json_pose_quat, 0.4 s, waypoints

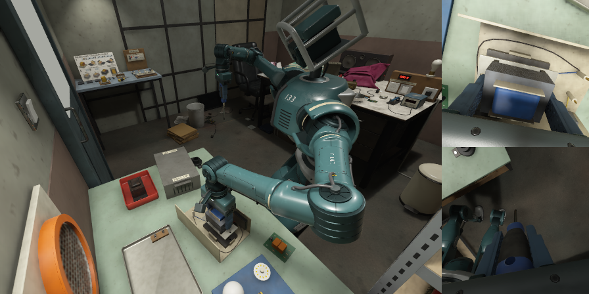R 370 -248 297, 0 1 -100, 36 -93 -1, 32. L 374 333 88, -1 1 -100, 72 -70 -1, 76. Base. Camera 335 763 662, 5 -83 -56, -100 -3 -3
{"right": {"position": [0.370, -0.248, 0.297], "rotation": [0.003, -0.983, -0.183, -0.001], "gripper": 0.032}, "left": {"position": [0.374, 0.333, 0.088], "rotation": [0.006, -0.921, -0.390, 0.003], "gripper": 0.076}, "base": [0.000, 0.000, 0.000]}

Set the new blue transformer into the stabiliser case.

{"right": {"position": [0.369, -0.249, 0.297], "gripper": 0.000}, "left": {"position": [0.373, 0.333, 0.065], "rotation": [0.008, -0.921, -0.389, 0.004], "gripper": 0.066}}
